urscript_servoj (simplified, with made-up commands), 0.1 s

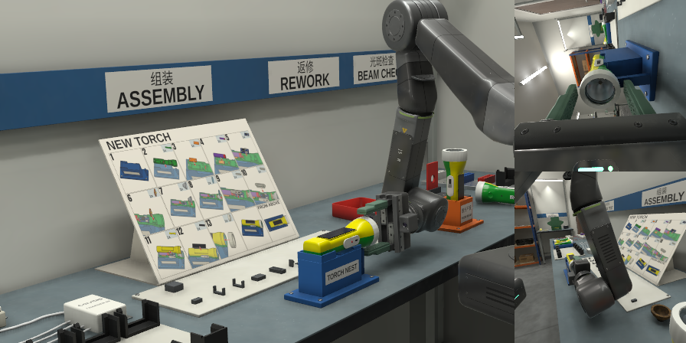R joints 3 69 95 68 97 108, 363 168 885, -34 94 1, -5 -1 -100, 67. Torso joints 478. Base. Camera -784 1014 1240, 87 -47 -16, -48 -88 -4
servoj([0.0457, 1.1992, 1.6508, 1.1899, 1.6876, 1.8935])
rq_move(101)
set_torso([0.478])
set_base([0.000, 0.000, 0.0000])

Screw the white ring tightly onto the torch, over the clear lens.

servoj([0.0560, 1.2007, 1.6465, 1.1804, 1.6916, 1.8949])
set_base([0.000, 0.000, 0.0001])
